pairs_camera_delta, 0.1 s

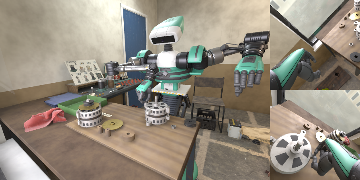R 61 78 767, 7 97 25, -77 21 -60, 1, tips 16 35 106, 18 57 109, 6 45 63, -10 42 56, -22 42 51. L 403 5 496, 5 97 25, 72 -21 66, 19, tips 15 -23 124, 15 -71 125, 6 -44 74, -10 -40 66, -21 -39 60. Base. Camera 371, -5 -97 -25

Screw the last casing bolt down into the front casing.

R: position x=+0 y=+1 z=-1 rotation rx=+1.1 ry=+9.1 rz=+2.7 grip=-1 thumb thumb_x=+4 thumb_y=+18 thumb_z=-11 index index_x=+4 index_y=-18 index_z=-14 middle middle_x=+0 middle_y=+0 middle_z=+0 ring ring_x=+0 ring_y=+0 ring_z=+0 little little_x=+0 little_y=+0 little_z=+0 | L: position x=+1 y=+1 z=-1 rotation rx=+0.0 ry=+0.0 rz=+0.0 grip=+1 thumb thumb_x=+0 thumb_y=+0 thumb_z=+0 index index_x=+0 index_y=+0 index_z=+0 middle middle_x=+0 middle_y=+0 middle_z=+0 ring ring_x=+0 ring_y=+0 ring_z=-1 little little_x=+0 little_y=+0 little_z=+0 | base forward=+0 left=+0 turn_left=+0.0
